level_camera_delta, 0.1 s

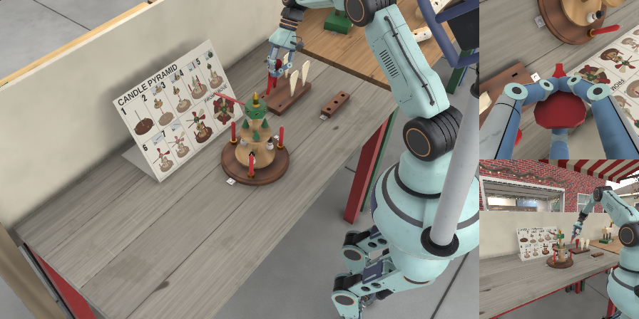R 107 959 1264, -28 85 -44, -96 -25 12, 0, tips 0 -7 145, 6 2 145, -8 6 147. Base. Camera 1149, -1 74 67, 100 1 0

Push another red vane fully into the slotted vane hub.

R509488476485510504524t500520486i474487478m529483476
